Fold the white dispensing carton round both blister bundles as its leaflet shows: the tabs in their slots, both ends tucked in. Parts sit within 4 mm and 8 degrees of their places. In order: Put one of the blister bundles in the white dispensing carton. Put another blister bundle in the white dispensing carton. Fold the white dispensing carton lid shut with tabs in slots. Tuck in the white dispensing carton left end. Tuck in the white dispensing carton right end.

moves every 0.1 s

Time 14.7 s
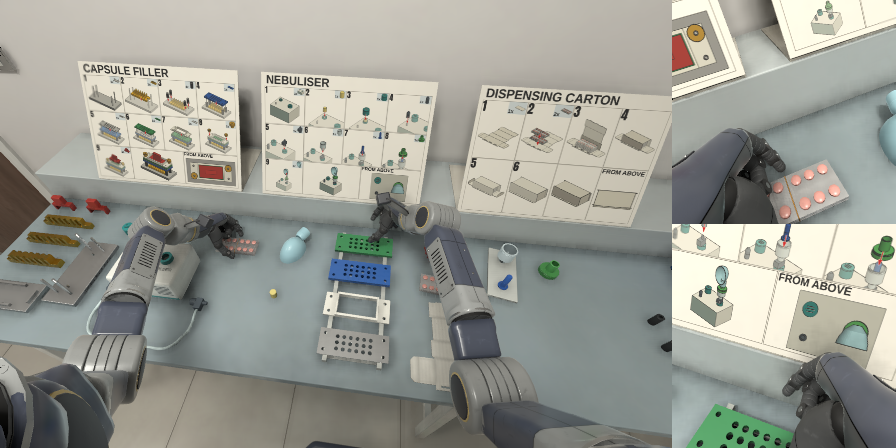C549 R529660382452587508516500599039t515510624i515584625m506543574r490540566l479539560e556622274 L435674380540592494485500401039t516490625i515416625m506457574r490460566l478461559e422619282

R503499506500501500500
R502499503i500505500 Lt499499499
Ri500507499 L501500500
Ri500508499 Lt499501499
Ri500510499
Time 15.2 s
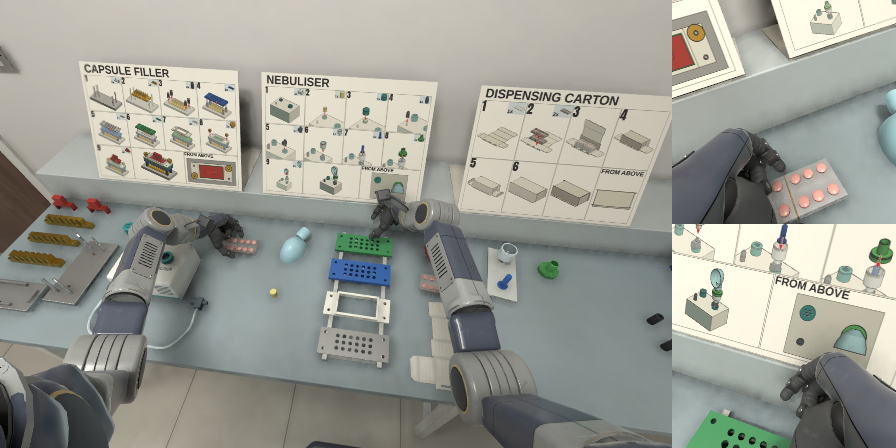C549 R529660384452587508517500599036t515510625i516577625m506543574r490540566l479539560e556621276 L435674381540591494485500401038t515489624i515416625m506457574r490460566l478461559e422619283

Ri499512499 Lt500501501
Ri499512499
Ri499513499
R503499501i499513499
R505499495i499514499 Lt500501500
R508499488i499512498
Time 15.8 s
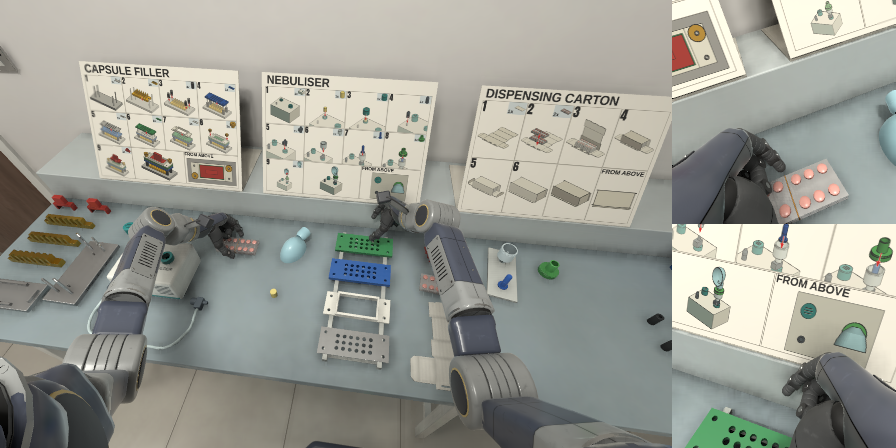C549 R529660383452587508516499599039t515510625i515584626m506543574r490540566l479539560e556622275 L435674381540591494485500401039t515490625i515416625m506457574r490460566l478461559e422619283

R511500478
R509506471500499500500i500498500
R505516472i501492501
R501523479i501491502 Lt500498500
R497525490
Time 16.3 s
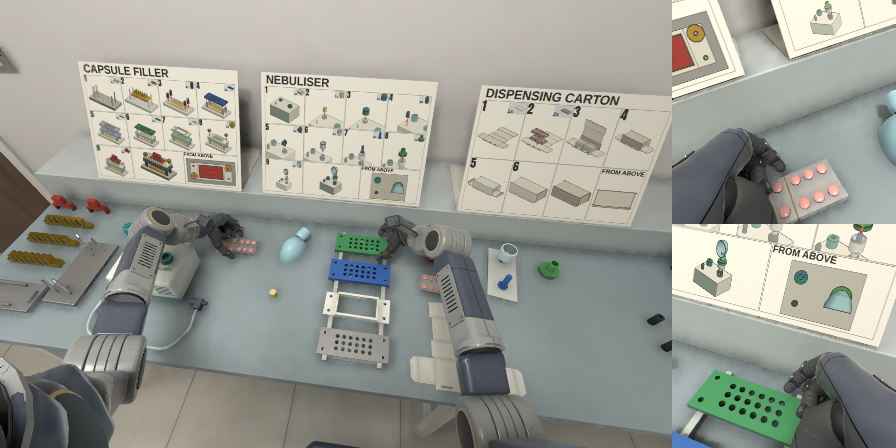C549 R532666370452587508516499599040t515510624i515587625m506543574r490540566l479539560e557629262 L435674380540591494485500401039t515491624i515416625m506457574r490460566l478461559e422619282

R495523497i500497500
R496519499499499500500
R496520497
R496519496t494503500
R496519495t492504500
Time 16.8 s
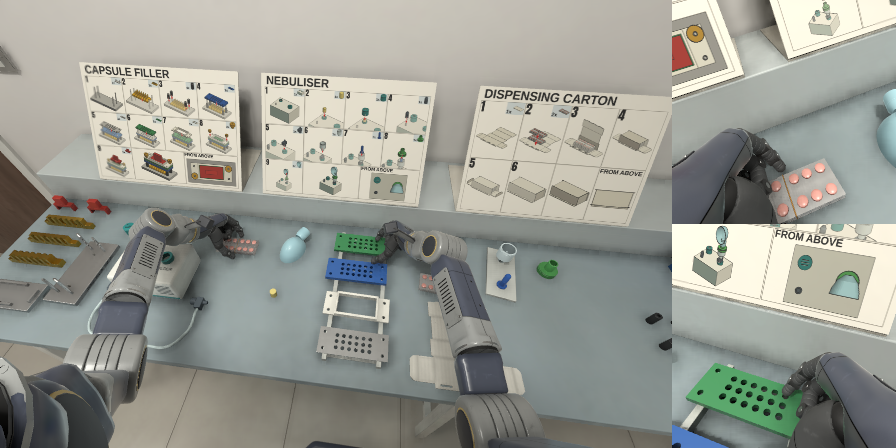C549 R532670372451587509516499599041t522507624i516583625m506543574r490540566l479539560e557628264 L435675381540591494485500401039t515490624i515416625m506457574r490460566l478461559e422619284

Rt491504500i499501501 Lt500501500
Rt490505500
Rt489506500i499502501
R497516494t488506500
R497509494t487507500i499503500
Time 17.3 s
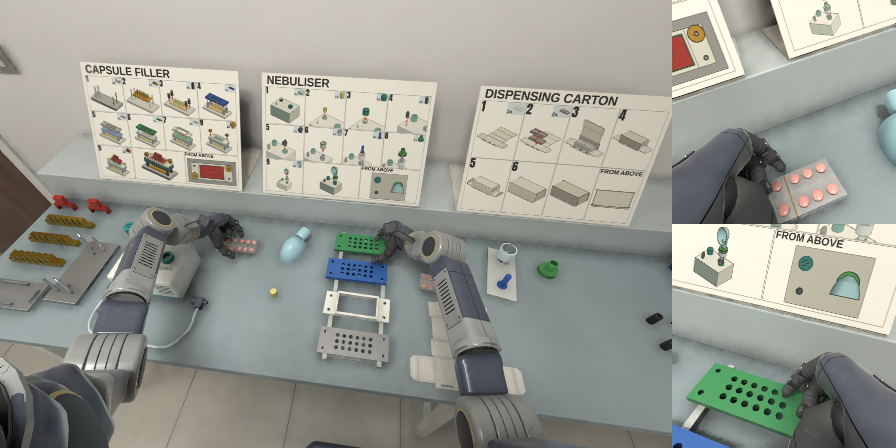C549 R531669372451587509516499599041t521508624i516584626m506543574r490540566l479539560e557628264 L435674381540592494485500401039t515491624i515416625m506457574r490460566l478461559e422619284

R496499495t486506500i498502500
R494484497t486505500 Lt500499500
R490475501501500499500t488503499i500499500 Lt499498500
R481477503501501500500t501499500
R477486503t507496500 Lt499498500
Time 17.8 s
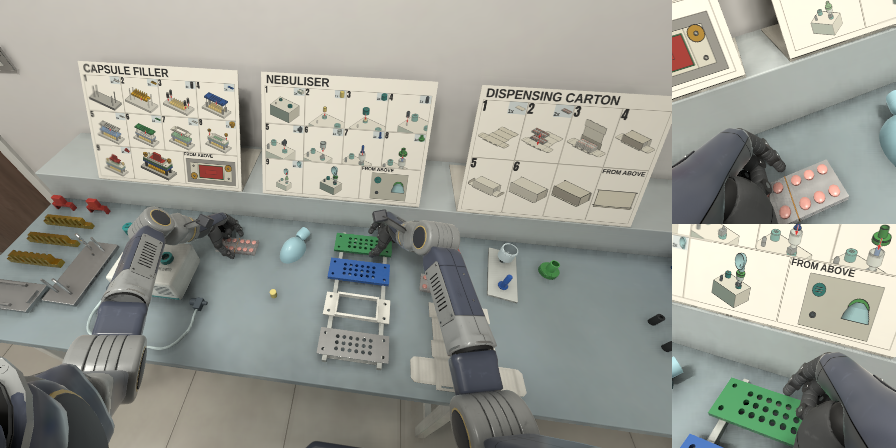C549 R526661371452587508516500599035t506514624i514585626m506543574r490540566l479539560e555628263 L435674380540592494485500401040t515491624i515416625m506457574r490460566l478461559e422619282

R481493503t509496501i501499500
R489497502 Lt499499500
R496498500
R500499499
hold
hold
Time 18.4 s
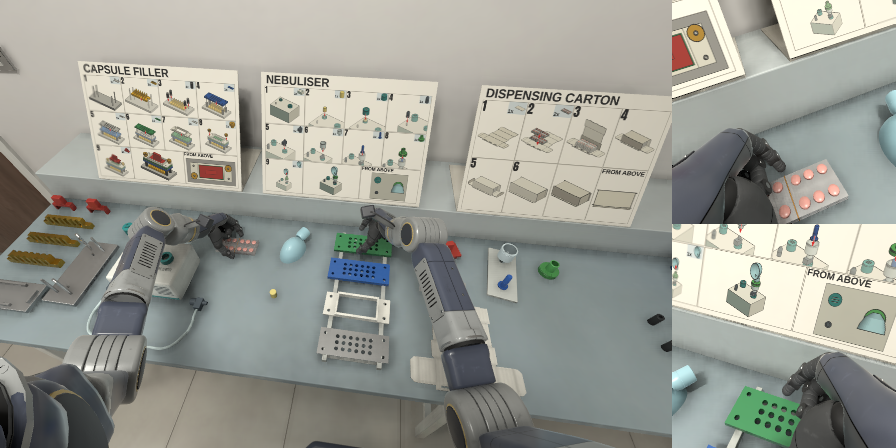C549 R520659372452587508516500599039t515510625i515584626m506543574r490540566l479539560e554627265 L435674380540591494485500401039t515490624i515416625m506457574r490460566l478461559e422619282

R499500492
R498500484
R496500474
R494502467
R492510464
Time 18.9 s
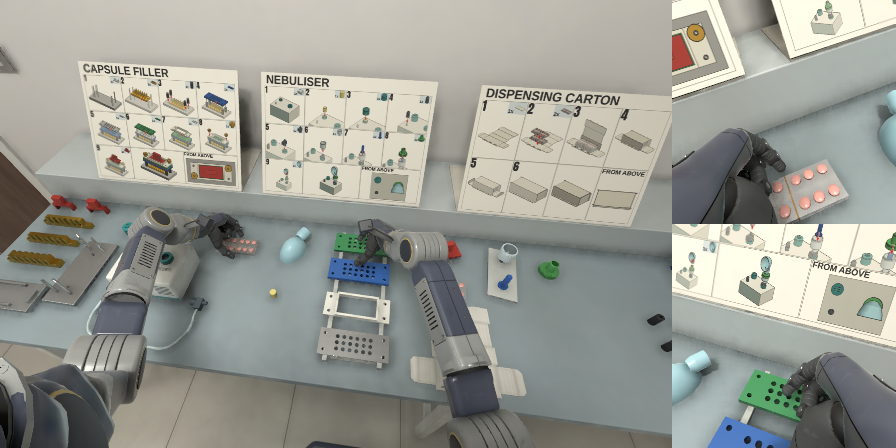C549 R518660362452587508517500599039t515510625i515584626m506543574r490540566l479539560e554631256 L435674380540591494485499401039t515490624i515416625m506457574r490460566l478461559e422619282

R491518466500499500500
R491524479
R492527492
R495523499
R497520498
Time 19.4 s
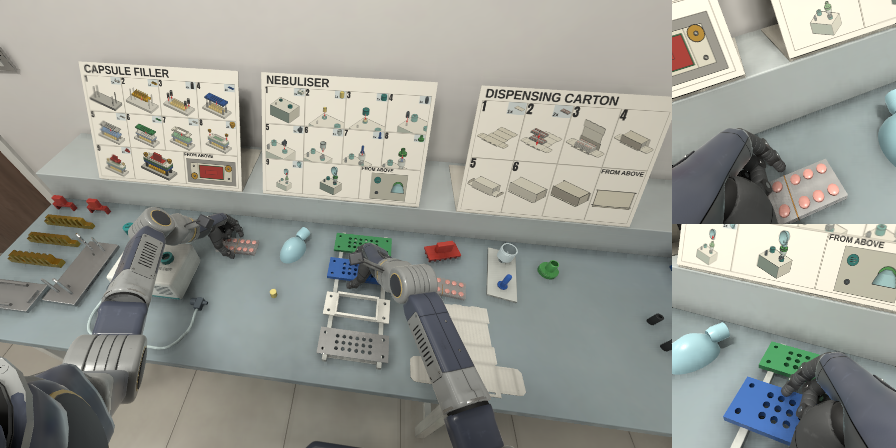C549 R514669354451587510516498599038t515510625i516583625m506543574r490540566l479539560e554633247 L435674381540591494485500401039t515490624i515416625m506457574r490460566l478461559e422619283

R497520496i498502500 Lt499500499
Lt500501500
Ri497502500
Ri496503500
R499517494 Lt501500500
